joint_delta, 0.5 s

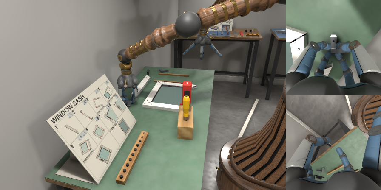R joints 49 96 -126 113 80 -55 -37, 584 -272 92, 0 0 -100, -21 98 0, 36, tips 0 -27 179, 144 0 159, 0 28 179, -146 0 157. L joints 45 78 -114 54 94 -63 -94, 789 495 18, 0 0 -100, 25 97 0, 26, tips 0 25 179, 23 -1 179, 0 -21 179, -23 -1 178. Torso joints 463. Base. Camera 84 1424 653, 48 -74 -46, -85 -52 -6

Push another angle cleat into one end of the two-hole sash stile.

R501501500502499500501501t500500500i502500498m500500500r501500500 L520521507550496487536484t500491496i490502495m500511494r509502495 B500500500
